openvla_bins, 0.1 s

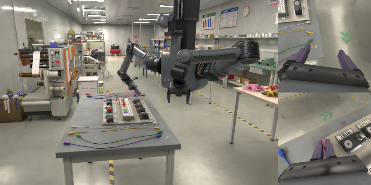R 0 13 2078, 64 76 -11, -24 7 -97, 14. L 225 47 1210, 9 72 69, 98 5 -18, 94. Base. Camera 1408, 1 -97 -24

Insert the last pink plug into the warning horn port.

119 117 122 121 116 135 0 128 128 128 128 128 128 255 128 128 128
